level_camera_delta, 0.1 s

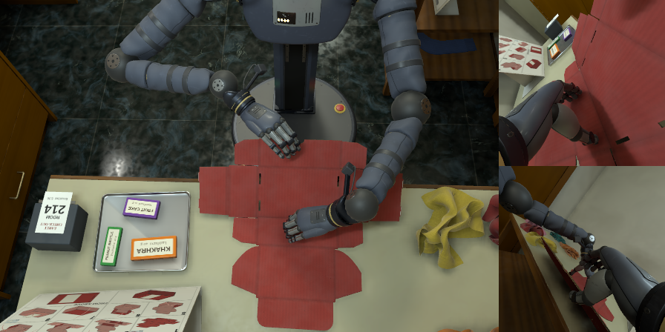R 21 1081 561, 45 77 -46, 54 -64 -54, 59, tips 15 10 125, 21 84 126, 4 84 125, -12 85 122, -27 87 109. L 75 1198 381, 0 100 -1, 100 0 -2, 91, tips 16 7 124, 21 -102 125, 4 -97 125, -12 -97 122, -28 -96 106. Base. Camera 1218, -6 90 42, 100 7 0

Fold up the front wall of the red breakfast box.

R499544525501499500499t500501500i500500499m500500500r500499500l500500500 L500500500500500500495t499497501i500504500m500500500r500500500l500498499 B500500500
